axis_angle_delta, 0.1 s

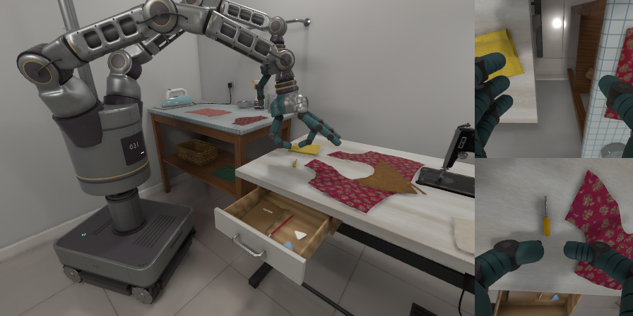R 949 55 191, 23 -3 -97, 97 -12 23, 26, tips 0 -29 208, 37 164 207, 0 26 210, -37 164 207. L 820 335 334, 0 0 -100, -89 45 0, 139, tips 0 86 232, 37 -82 235, 0 -82 235, -37 -82 235. Camera 943 -834 514, -25 88 -39, 96 27 -2

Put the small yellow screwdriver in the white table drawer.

right position: 0.0 0.0 -0.1; rotation: -0.38 0.91 0.15 0.1; gripper: 2.6; thumb: 0.0 0.1 0.0; index: 0.0 0.0 0.1; middle: 0.0 0.0 0.0; ring: 0.0 0.0 0.1
left position: -0.1 0.0 0.1; gripper: 14.0; thumb: 0.0 0.0 0.0; index: 0.0 0.0 0.0; middle: 0.0 0.0 0.0; ring: 0.0 0.0 0.0
